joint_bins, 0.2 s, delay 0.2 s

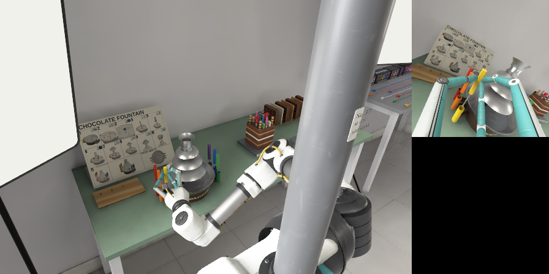R joints 74 35 -122 109 -21 -98 -146, 671 -148 188, 97 -24 -9, -25 -97 -1, 8, tips 0 -14 199, 6 7 197, -5 7 197. Torso joints 391. Base. Camera -152 229 907, 70 -48 -52, -56 -83 1

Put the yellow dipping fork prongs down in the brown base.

124 126 127 122 126 130 131 0 128 128 128 128 128 128 128 128 128 128 128 128 128
